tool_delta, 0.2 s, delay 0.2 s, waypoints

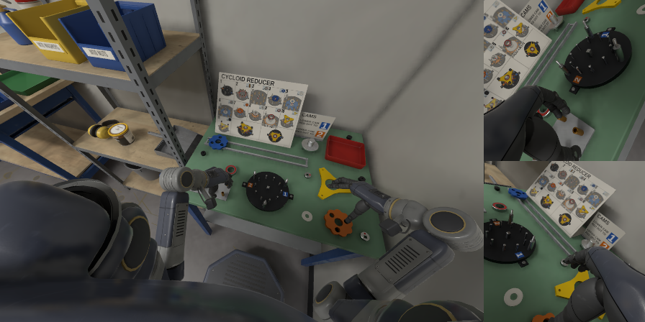R 327 515 206, -23 97 10, -23 -16 96, 96, tips 15 -12 123, 21 106 124, 4 106 125, -13 107 122, -28 104 102. L -81 583 284, 0 100 1, -72 0 -70, 51, tips 15 -13 125, 24 -77 126, 6 -80 125, -10 -40 66, -22 -39 60. Base. Head 16 54. Camera 643, 0 81 59, 100 0 0

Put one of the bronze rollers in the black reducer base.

R501501500500500500500 L500500500500500500474t500486500i500512500m500513500r500500500l500500500 B500500500
